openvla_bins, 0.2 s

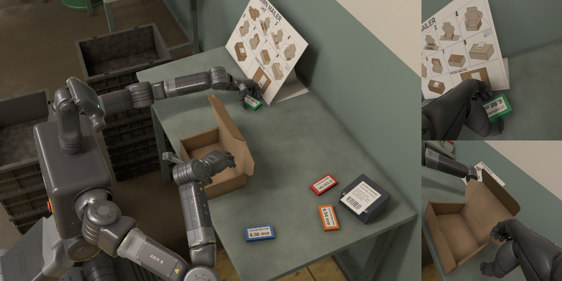R 19 98 1565, 17 48 86, 57 -76 31, 62, tips 15 9 124, 21 85 125, 4 86 125, -12 86 122, -27 88 109. L 165 -162 1978, 29 69 66, -66 65 -37, 63, tips 15 -8 124, 21 -86 125, 4 -86 125, -13 -86 122, -27 -88 109. Base. Camera 1415, -3 -65 -76

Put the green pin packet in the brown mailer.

128 128 128 128 128 128 166 128 128 128 128 128 128 128 128 128 128 128 128 128 128 128 127 128 129 128 128 128 167 128 128 128 128 128 128 128 128 128 128 128 128 128 128 128 128 128 128
